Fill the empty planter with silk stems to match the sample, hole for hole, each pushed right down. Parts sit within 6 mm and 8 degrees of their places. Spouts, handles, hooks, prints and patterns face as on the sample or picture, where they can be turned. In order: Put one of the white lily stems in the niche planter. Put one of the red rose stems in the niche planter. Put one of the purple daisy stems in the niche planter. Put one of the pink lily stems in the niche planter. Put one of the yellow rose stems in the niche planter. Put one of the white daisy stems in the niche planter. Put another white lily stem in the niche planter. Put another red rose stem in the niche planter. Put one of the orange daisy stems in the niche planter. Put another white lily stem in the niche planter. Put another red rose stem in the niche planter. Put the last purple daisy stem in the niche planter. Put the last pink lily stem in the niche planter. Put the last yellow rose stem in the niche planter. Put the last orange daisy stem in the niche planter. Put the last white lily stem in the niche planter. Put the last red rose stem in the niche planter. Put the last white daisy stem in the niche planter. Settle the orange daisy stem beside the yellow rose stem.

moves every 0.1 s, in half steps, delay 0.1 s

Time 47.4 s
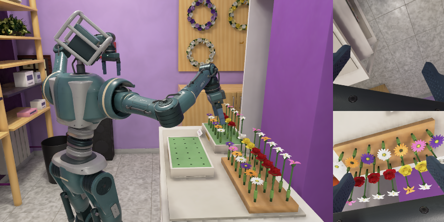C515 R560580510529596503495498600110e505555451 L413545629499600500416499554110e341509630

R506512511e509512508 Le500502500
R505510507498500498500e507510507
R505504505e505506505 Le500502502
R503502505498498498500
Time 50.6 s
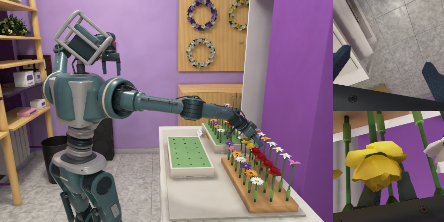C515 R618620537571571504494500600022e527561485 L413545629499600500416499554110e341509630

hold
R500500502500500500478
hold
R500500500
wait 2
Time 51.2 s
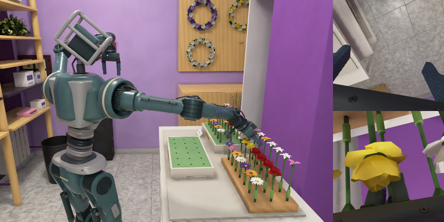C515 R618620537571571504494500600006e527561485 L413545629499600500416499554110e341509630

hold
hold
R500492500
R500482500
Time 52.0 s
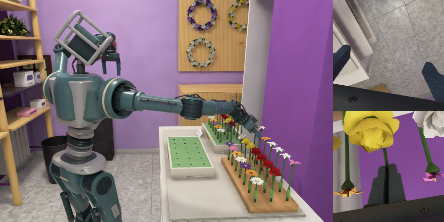C515 R618609537571571504494500600003e526559483 L413545629499600500416499554110e341509630

R485402515
R479400523
R474400528
R470400531
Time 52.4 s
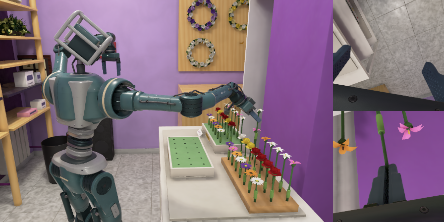C515 R614587541571571504494500600003e526556482 L413545629499600500416499554110e341509630

R462414538e504478519
R455434546
R444462557
R434488567
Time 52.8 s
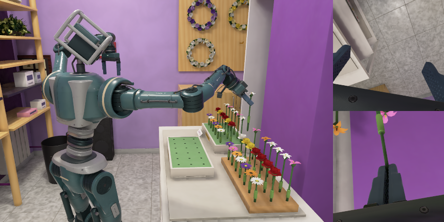C515 R604570550571571504494500600003e527552486 L413545629499600500416499554110e341509630

R429508572
R425524573e506498532
R427536574e506496534
R427540574
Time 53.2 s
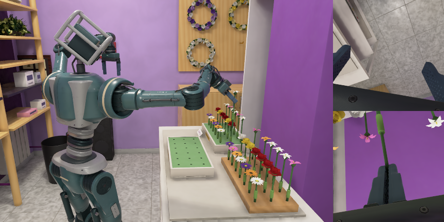C515 R588573566571571504494500600003e529551493 L413545629499600500416499554110e341509630

R427542572
R427544572
R428542570
R427542572500498500500e500506563
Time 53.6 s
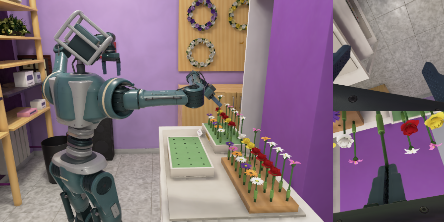C515 R572583582570571504494500600003e530552504 L413545629499600500416499554110e341509630

R427542572e497506571
R427542572e494512576
R430542570e489516577
R432542567e485516577
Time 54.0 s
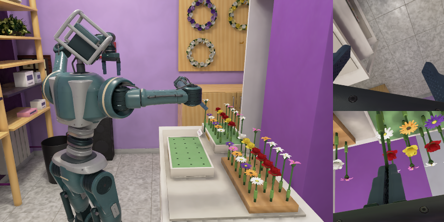C515 R556592598570571504493500600003e529555520 L413545629499600500416499554110e341509630

R442542556e483514566
R457536543
R475528526
R488522512
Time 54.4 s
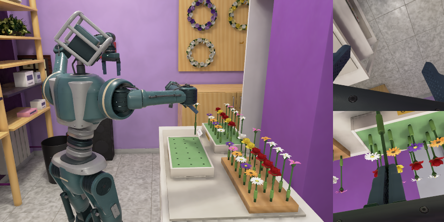C515 R544601609570571504494500600003e526558534 L413545629499600500416499554110e341510630

R495512503
hold
hold
hold
R500508500
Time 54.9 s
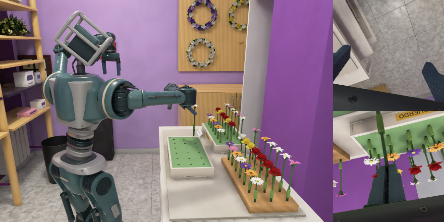C515 R543603610570571504493500600003e525559536 L413545629499600500416499554110e341510630

R502518498
R502524498500500498500
R500526500
R498528500500500500500
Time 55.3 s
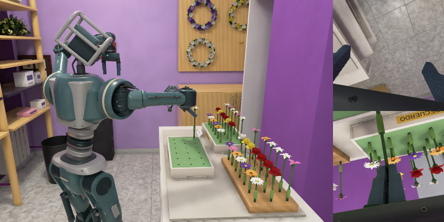C515 R544607610571571505493500600003e525561536 L413545629499600500416499554110e341510630

R500530500
R500536500
R502540500
R502530500
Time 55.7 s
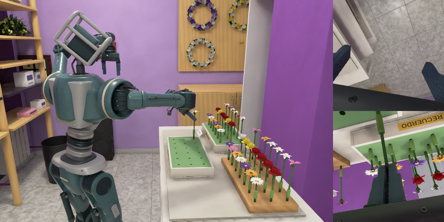C515 R543613610571570505494500600003e525564536 L413545629500600500416500554110e341509630

hold
hold
hold
R502514500
R502522500
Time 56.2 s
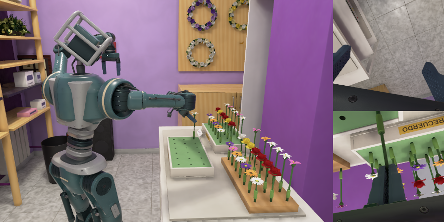C515 R543615610571571504494500600003e524565537 L413545629500600500416499554110e341510630

R502528500
R502526500e497506504
R502520500
hold
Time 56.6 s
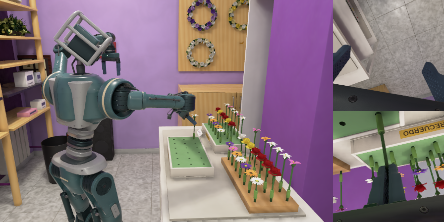C515 R543618610571570504494500600004e524567537 L413545629500600500416499554110e341509630

hold
hold
R502508498500500502519
R502500498
hold
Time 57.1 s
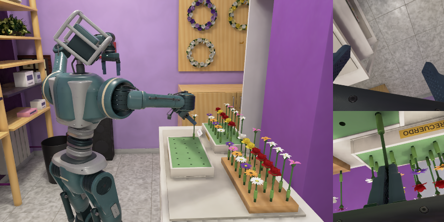C515 R543618610571571504494500600007e524566537 L413545629500600500416500554110e341509630

R500494500
hold
R498496500
R492492500
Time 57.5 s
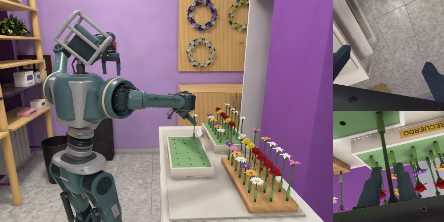C515 R543618610571571504494500600023e524566537 L413545629499600500416499554110e341509630

R484484499
R470468498
R456454496
R449446492e498476510
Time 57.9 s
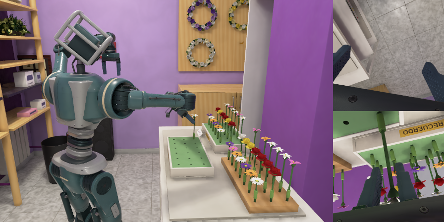C515 R540614610570571504494500600023e524565537 L413545629499600500416499554110e341509630

R452448485e502474502
R474460467e510480480
R500476447
R528492428
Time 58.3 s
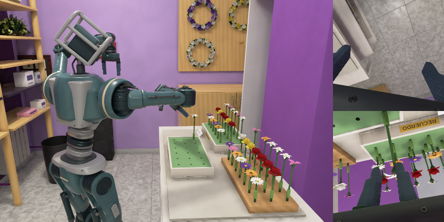C515 R530603606571571505493500600023e525560536 L413545629499600500416500554110e341509630

R545504411
R552512406
R555514405
R557512405e501494386
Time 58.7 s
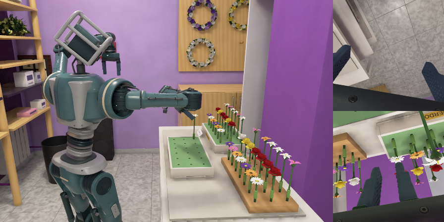C515 R539603587571571505494500600023e530560517 L413545629499600500416500554110e341509630

R557512405e493492387
R555512405e484490391
R554512407
R554510407
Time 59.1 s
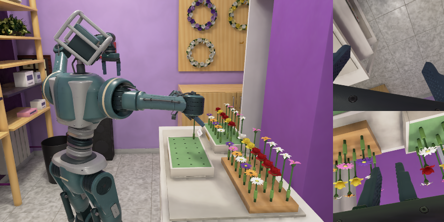C515 R551606566571571504494500600023e528559491 L413545629499600500416499554110e341509630

R553512404
R555512403
R555512405
R554512407
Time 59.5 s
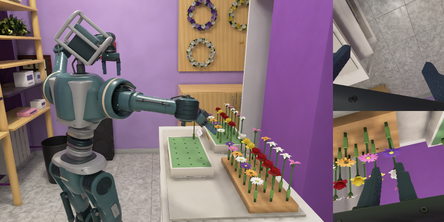C515 R563608545571570505494500600023e520557469 L413545629499600500416500554110e341509630

R555512405
R554510407500500502500e452496442
R554512407
R555516413
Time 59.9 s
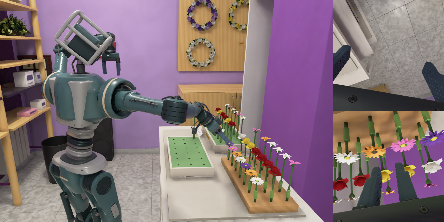C515 R575611524570571505494500600023e508555454 L413545629499600500416500554110e341509630

R553520425
R553528445
R553538467
R553546488
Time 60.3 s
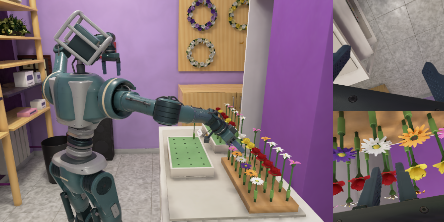C515 R588615507570571505494500600023e504554450 L413545629500600500416499554110e341509630

R553550500
R546548503
R538540503
R528526503
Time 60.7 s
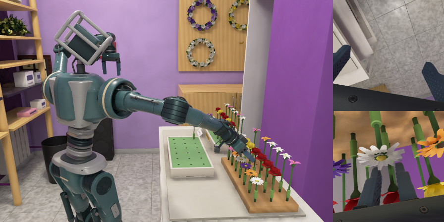C515 R599626506570571505494500600023e511555457 L413545629499600500416499554110e341509630

R516516501
R506508501
R502502500
hold
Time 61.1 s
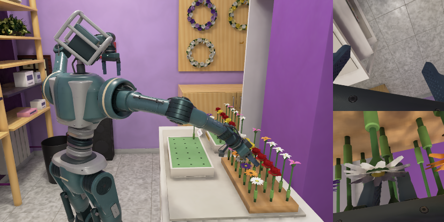C515 R603630506571571505494500600023e514556461 L413545629499600500416499554110e341509630

hold
R500500500500500500478
hold
hold
hold
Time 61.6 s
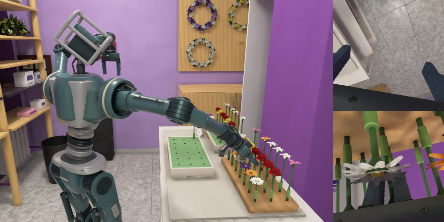C515 R604630506571571505494500600009e514556461 L413545629499600500416499554110e341509630

hold
hold
R498498500
R498490500
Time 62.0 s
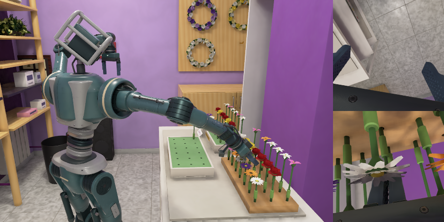C515 R604630506571571505494500600004e514556461 L413545629499600500416499554110e341509630

R500478500
R500458500
R500440502
R493424507
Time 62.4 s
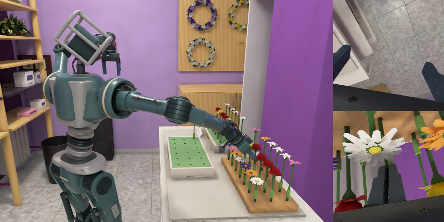C515 R603623506571571504494500600004e513556459 L413545629499600500416499554110e341509630

R485414515e482500478
R475412524e485506483
R465414534
R453432544
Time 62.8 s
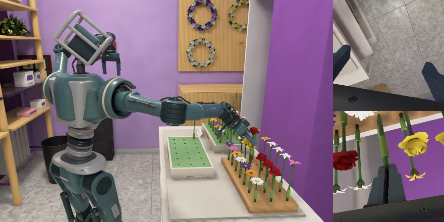C515 R599605510571571505494500600004e509556455 L413545629499600500416499554110e341509630

R443446552
R435466561
R430484566
R425498571
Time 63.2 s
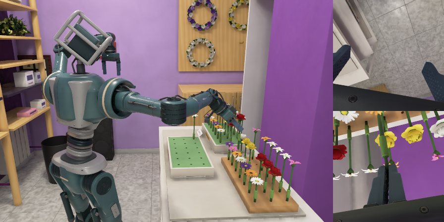C515 R585594522571571505494500600004e509555455 L413545629499600500416499554110e341509630

R427508574
R430514578
R433516583
R441518586
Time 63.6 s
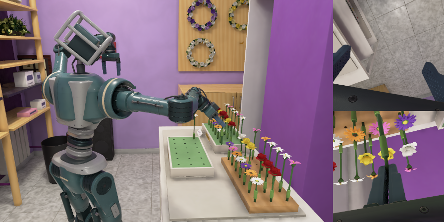C515 R569596539571571504494500600004e515555462 L413545629499600500416499554110e341509630

R444518591
R446518591
R446518591e539510597
R446518591e532506602
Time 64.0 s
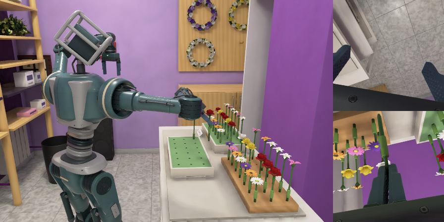C515 R557600559570571504494500600004e525558480 L413545629499600500416499554110e341509630

R446518591
R446518591
R446518591
R446518591502498498500
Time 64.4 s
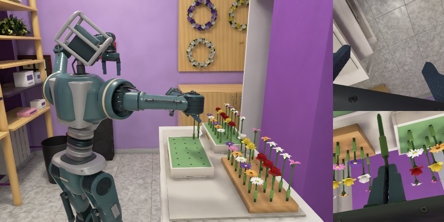C515 R545604580570571504494500600004e530560503 L413545629499600500416499554110e341510630

R446518591
R448520590e481512602
R451522584500500500500
R461522568
